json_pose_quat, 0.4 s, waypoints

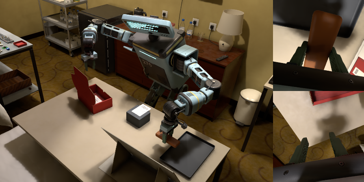R 457 -318 182, 1 0 -100, 100 -10 1, 50. L 499 517 93, 1 0 -100, 100 9 1, 49. Base. Camera 1348 1147 1109, -57 -60 -56, -74 67 3
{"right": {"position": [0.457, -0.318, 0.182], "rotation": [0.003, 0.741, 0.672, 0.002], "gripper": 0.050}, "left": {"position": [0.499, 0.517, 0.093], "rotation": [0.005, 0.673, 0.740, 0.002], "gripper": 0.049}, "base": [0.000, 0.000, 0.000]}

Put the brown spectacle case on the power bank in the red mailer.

{"left": {"position": [0.482, 0.364, 0.120], "rotation": [0.001, 0.691, 0.723, -0.002], "gripper": 0.039}}
